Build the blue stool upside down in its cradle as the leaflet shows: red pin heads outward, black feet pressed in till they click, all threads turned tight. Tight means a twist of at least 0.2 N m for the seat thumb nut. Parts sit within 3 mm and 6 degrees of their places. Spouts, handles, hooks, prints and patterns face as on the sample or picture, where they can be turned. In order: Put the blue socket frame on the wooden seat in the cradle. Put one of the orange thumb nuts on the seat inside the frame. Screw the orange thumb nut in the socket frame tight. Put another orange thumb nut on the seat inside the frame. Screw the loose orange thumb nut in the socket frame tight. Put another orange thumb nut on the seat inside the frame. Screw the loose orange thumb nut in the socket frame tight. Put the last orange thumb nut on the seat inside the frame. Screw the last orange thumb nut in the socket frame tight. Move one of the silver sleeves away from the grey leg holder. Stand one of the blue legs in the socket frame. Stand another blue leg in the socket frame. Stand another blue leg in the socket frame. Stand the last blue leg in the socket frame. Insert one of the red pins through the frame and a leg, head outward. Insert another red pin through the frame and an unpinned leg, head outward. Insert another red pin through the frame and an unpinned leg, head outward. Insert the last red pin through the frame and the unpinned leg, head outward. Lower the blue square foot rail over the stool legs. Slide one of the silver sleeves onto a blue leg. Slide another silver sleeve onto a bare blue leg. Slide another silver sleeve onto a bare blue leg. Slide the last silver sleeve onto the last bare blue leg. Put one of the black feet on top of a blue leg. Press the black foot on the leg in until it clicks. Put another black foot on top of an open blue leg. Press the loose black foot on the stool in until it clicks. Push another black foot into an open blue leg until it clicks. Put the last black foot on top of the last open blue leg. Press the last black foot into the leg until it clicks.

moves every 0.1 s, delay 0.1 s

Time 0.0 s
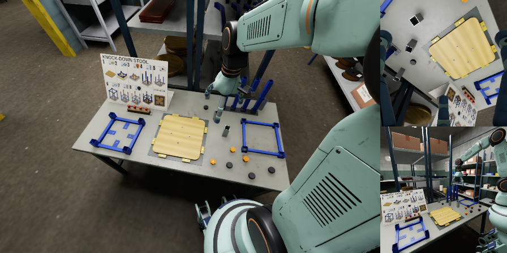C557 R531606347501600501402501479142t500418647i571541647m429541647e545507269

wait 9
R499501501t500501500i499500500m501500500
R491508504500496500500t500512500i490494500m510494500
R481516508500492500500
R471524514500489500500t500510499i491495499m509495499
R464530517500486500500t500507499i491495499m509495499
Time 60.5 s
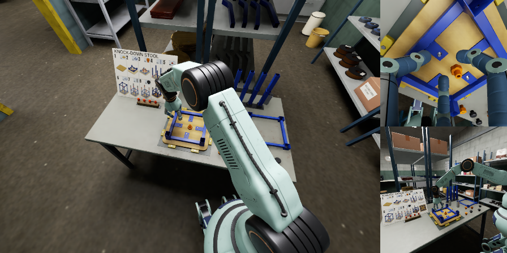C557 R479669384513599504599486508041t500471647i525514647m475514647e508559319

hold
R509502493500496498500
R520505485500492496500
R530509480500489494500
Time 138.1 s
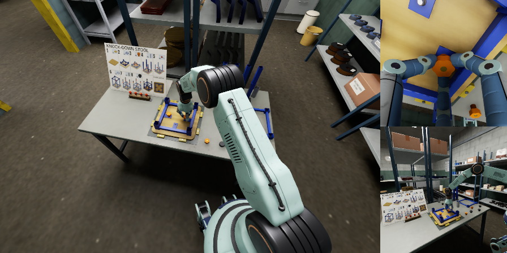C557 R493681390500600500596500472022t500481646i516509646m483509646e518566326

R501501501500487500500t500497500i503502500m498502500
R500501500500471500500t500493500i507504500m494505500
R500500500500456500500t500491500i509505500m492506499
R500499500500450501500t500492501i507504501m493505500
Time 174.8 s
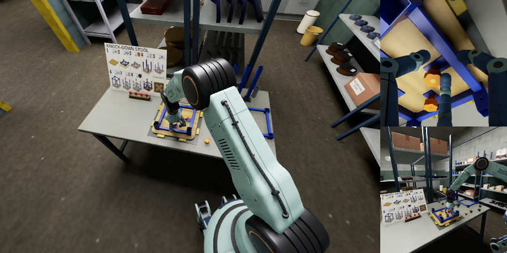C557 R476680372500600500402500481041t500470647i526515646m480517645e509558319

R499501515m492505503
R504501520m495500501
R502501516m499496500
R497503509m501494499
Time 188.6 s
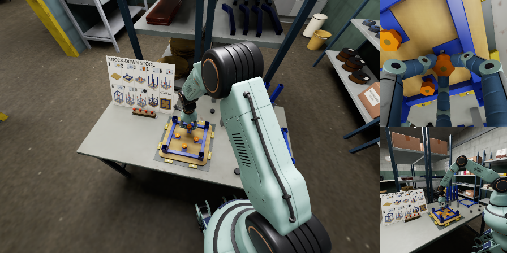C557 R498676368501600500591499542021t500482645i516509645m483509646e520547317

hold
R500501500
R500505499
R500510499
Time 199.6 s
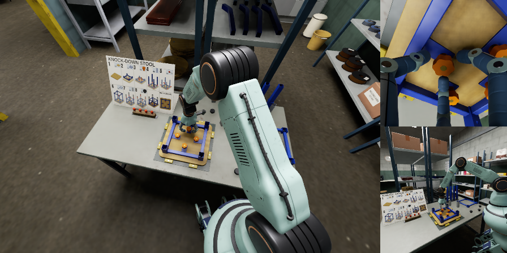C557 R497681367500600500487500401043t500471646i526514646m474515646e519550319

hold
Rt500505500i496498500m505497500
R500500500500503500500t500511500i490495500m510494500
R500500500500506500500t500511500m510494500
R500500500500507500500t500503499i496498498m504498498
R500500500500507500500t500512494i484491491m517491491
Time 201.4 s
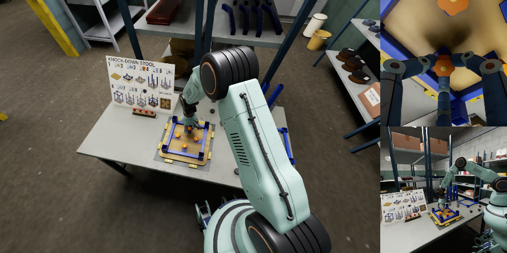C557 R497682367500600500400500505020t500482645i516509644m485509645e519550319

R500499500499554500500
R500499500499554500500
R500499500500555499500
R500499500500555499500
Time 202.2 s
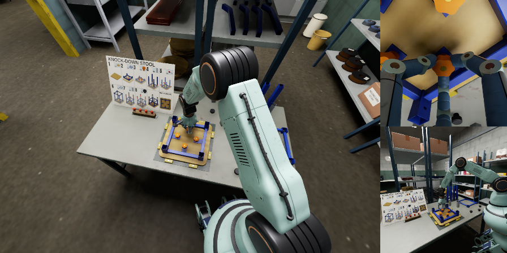C557 R497682367500600500511500599020t500482645i516509644m484509645e519551319

R500499500500554500500
R500499500500554500500
R500499500500555500500
R500499500500555500500
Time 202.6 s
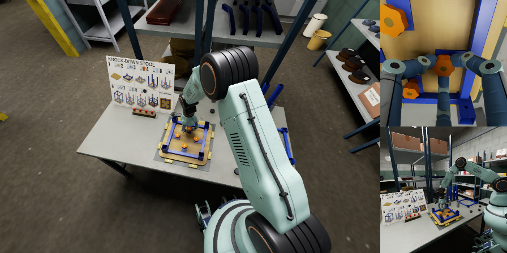C557 R497682367500600500580500561020t500482645i516509644m484509645e519551319

R500499500499554500500
R500499500499554500500
R500499500500554499500
R500499500500554499500
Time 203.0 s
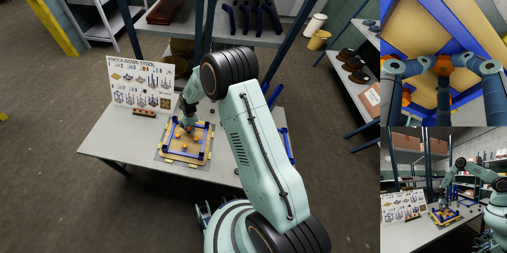C557 R497682367500600500599500483020t500482645i516509644m484509645e519551319

R500499500500554500500
R500499500500551500500
R500499500500532500500
R500499500500512500500i466481472m534478470
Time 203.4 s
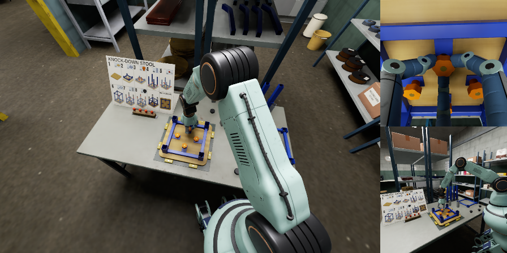C557 R497682367500600500561500421020t500482645i516509644m484509645e519551319

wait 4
R500498500
hold
hold
Rt500516492i481489489m519487488
R500498499500498500500t500499500i499500500m501500500
R500498499500494500500t500498500i502501500m498501500
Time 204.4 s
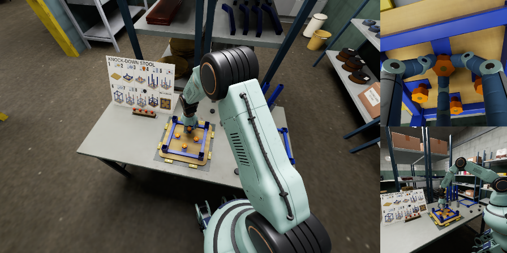C557 R497682367500600500558500418021t500481645i516509645m484509645e519550319

R500499500500487500500t500496500i503502500m497502500
R500499500500471500500t500494500i505503500m494504500
R500500500500456500500t500493501i507504501m493505501
R500500500500449500500t500495501i505503501m495503501
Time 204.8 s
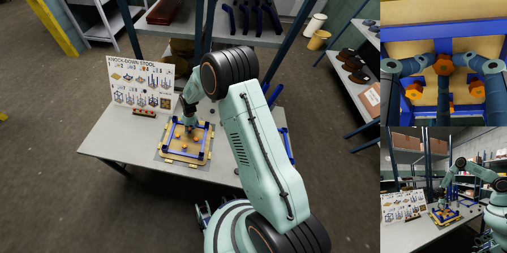C557 R497681367500600500580500441032t500475646i520512645m479512646e519550319

R501500500500447500500
R501500500500447501500
R500500500500448501500
R500500500500448500500
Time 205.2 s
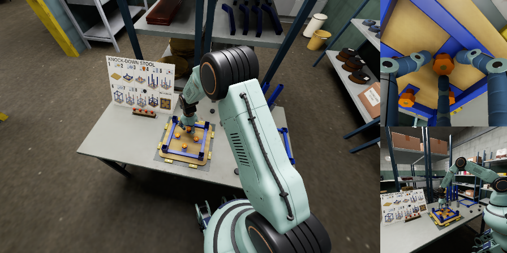C557 R498681367500600500599500515040t500472646i524514646m476514646e519550319

R500500500500448500500
R500500500500448501500
R500500500500447501500
R500500500500447500500
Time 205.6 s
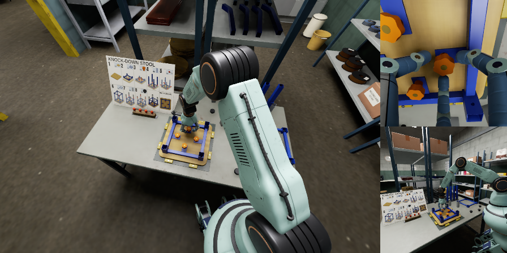C557 R498681367500600500559500581040t500472646i524514646m476514646e519550319

R500500500500448500500
R500500500500448500500
R500500500500448501500
R500500500500448501500
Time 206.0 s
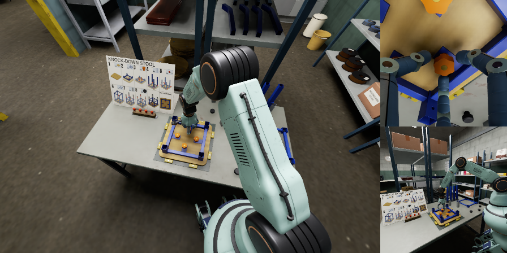C557 R498681367500600500485500599040t500472646i524514646m476514646e519550319

R500500500500447500500
R500500500500448500500
R500500500500447500500
R500500500500447501500
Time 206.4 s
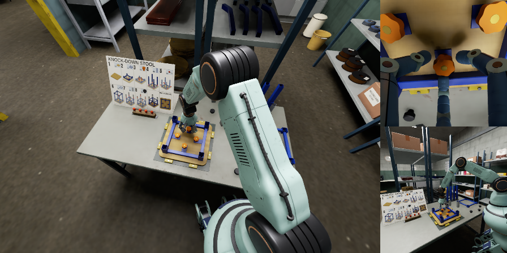C557 R498681367500600500419500559040t500472646i524514646m476514646e519550319

R500500500500448501500
R500500500500448500500
R500500500501448500500
R500500500500447500500
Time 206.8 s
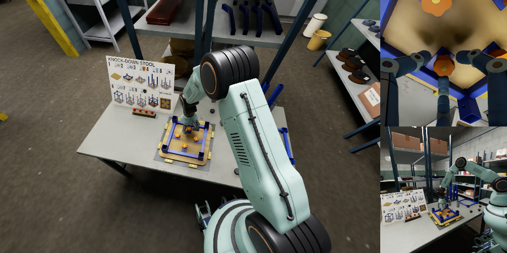C557 R497681367500600500401500484040t500472646i524514646m476514646e519550319

R500500500500448500500
R500500500500447501500
R500500500500451501500
R500500500500470500500
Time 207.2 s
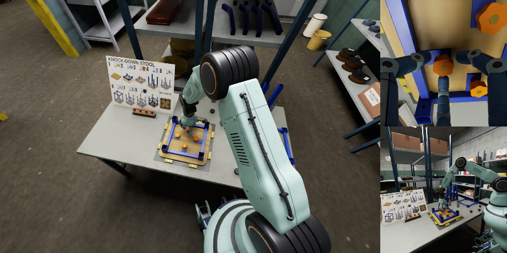C557 R498681367500600500441500420040t500472646i524514646m476514646e519550319

R500500500500488500500
hold
R500500500
hold
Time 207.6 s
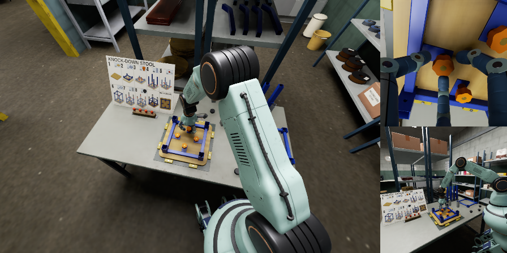C557 R498681367500600500457500410040t500472646i524514646m476514646e519550319

hold
hold
R500501500
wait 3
R499500500t500511500i491495500m510494500
R499500500500501500500
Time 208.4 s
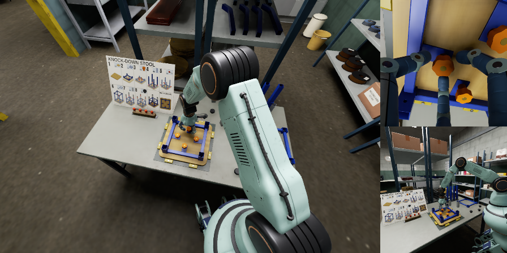C557 R497682367500600500457500410040t500472646i524514646m476514647e519551319

Rt500508500i493496500m506496500
R500500500500502500500t500507497i491494496m510494495
R500500500500506500500t500517491i480488487m521488486
R500500500500513500500t500524485i472484479m529483478
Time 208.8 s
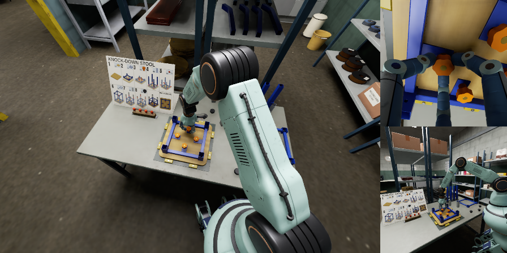C557 R497682367500600500454500411023t500480647i517510646m484510646e519551319

R500499500500528500500t500523486i473485480
R500499499500543499500t500524485i471483478m529482477
R500498499500551499500t500526484i468482475m532481474
R500498499500552500500t500528482i467481473m533480472
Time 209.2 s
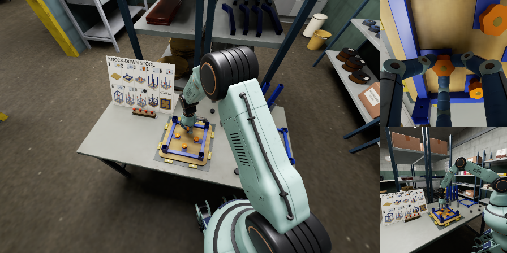C557 R497682367500600500417500444021t500481645i516509645m485509645e519551319

R500498499500552500500t500529481i466481471m534480470
R500498499500553500500
R500498499500552500500
R500498499499553499500t500529481i466480471m535479470
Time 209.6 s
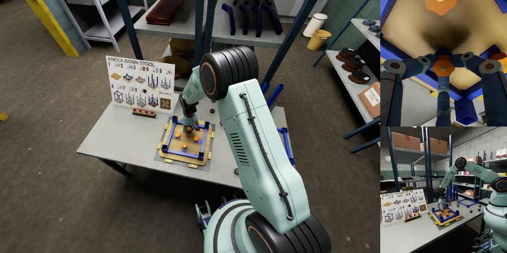C557 R497682367500600501402500519021t500481645i516509645m484509645e519551319

R500498499499552499500
R500498499500553500500
R500498499500553500500
R500498499500553500500
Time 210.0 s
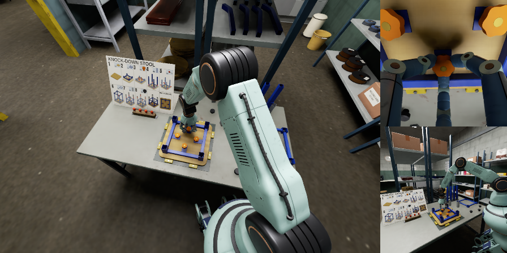C557 R497682367500600500444500583020t500482645i516509645m485509645e519551319

R500498499500552500500
R500498499499552500500
R500498500499553500500
R499498500500552499500
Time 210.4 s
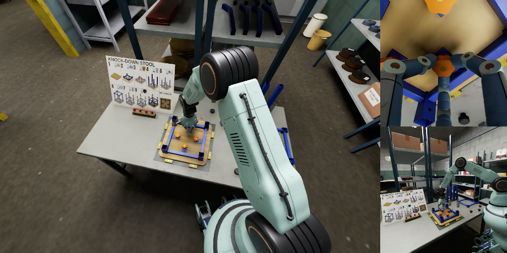C557 R497682367500600500519500598020t500482645i516509645m485509645e519551319

R499498500500552499500
R500498500500553500500
R500498500500553500500
R500498500500553500500
